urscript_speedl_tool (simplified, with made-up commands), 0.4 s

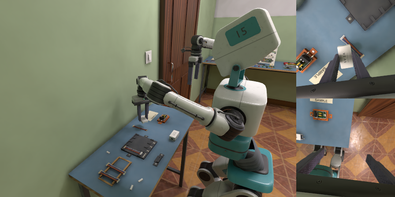R 305 364 1073, 0 100 0, 53 0 85, 128. L -40 570 914, -1 100 2, -90 0 -43, 37. Base. Camera 635, -1 42 91, 100 1 0

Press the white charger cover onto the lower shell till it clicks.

right: speedl(in_tool([0.000, 0.000, 0.000, 0.00, 0.00, 0.00]), a=5)
right: rq_move(0)
left: speedl(in_tool([-0.007, -0.151, 0.001, 0.01, 0.04, -1.98]), a=5)
left: rq_move(199)
set_base([0.000, 0.000, 0.000])
